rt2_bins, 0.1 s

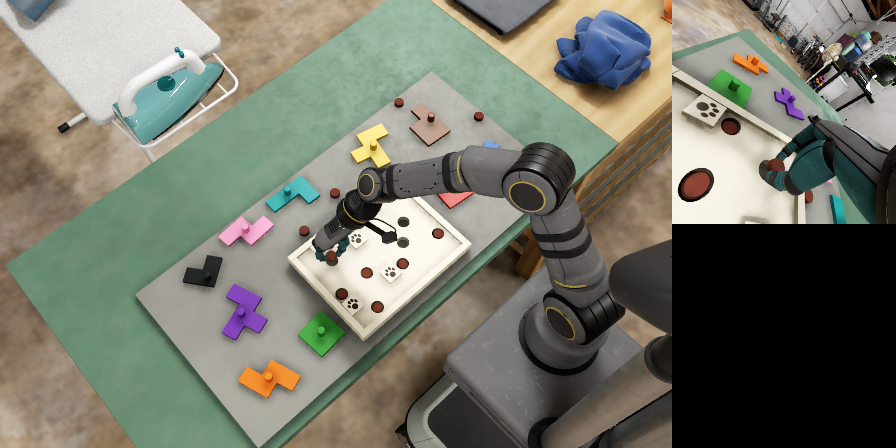R 476 203 59, 0 0 -100, 34 94 0, 9, tips 13 24 104, 13 53 105, 6 38 53. Base. Camera 4 559 1323, 36 -29 -89, -66 -75 -3

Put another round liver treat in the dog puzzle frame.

0 128 128 126 128 128 128 255 128 128 128 128 128 128 128 128 128 128 128 128
